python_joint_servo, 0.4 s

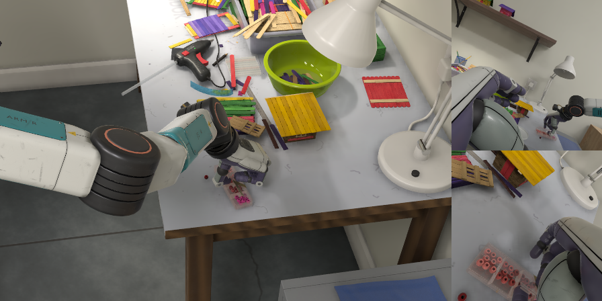R joints 58 51 -82 67 44 -47 69, 592 -426 16, -8 5 -100, 84 -54 -9, 20, tips 16 21 105, 17 75 105, 7 36 87, -8 31 78, -18 32 70. L joints 16 59 -48 116 -6 20 118, 393 64 221, -12 -96 -25, -92 20 -33, 93, tips 15 10 122, 21 -103 119, 4 -105 123, -13 -106 119, -28 -102 98. Torso joints 435. Camera -284 -943 1097, 60 38 -70, 57 -82 4
right.servo_j([1.015, 0.898, -1.434, 1.172, 0.769, -0.827, 1.208])
right.gripper.move(0.020)
right.move_thumb(0.016, 0.021, 0.105)
right.move_index(0.017, 0.075, 0.105)
right.move_middle(0.007, 0.036, 0.087)
right.move_ring(-0.008, 0.031, 0.078)
right.move_little(-0.018, 0.032, 0.070)
left.servo_j([0.278, 1.038, -0.838, 2.018, -0.103, 0.340, 2.062])
left.gripper.move(0.093)
left.move_thumb(0.015, 0.010, 0.122)
left.move_index(0.021, -0.103, 0.119)
left.move_middle(0.004, -0.105, 0.123)
left.move_ring(-0.013, -0.106, 0.119)
left.move_little(-0.028, -0.102, 0.098)
torso.move(0.435)

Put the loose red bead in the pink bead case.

right.servo_j([0.926, 0.945, -1.407, 1.331, 0.302, -0.842, 1.575])
right.move_thumb(0.016, 0.020, 0.105)
right.move_index(0.017, 0.076, 0.105)
right.move_ring(-0.008, 0.031, 0.077)
right.move_little(-0.017, 0.032, 0.071)
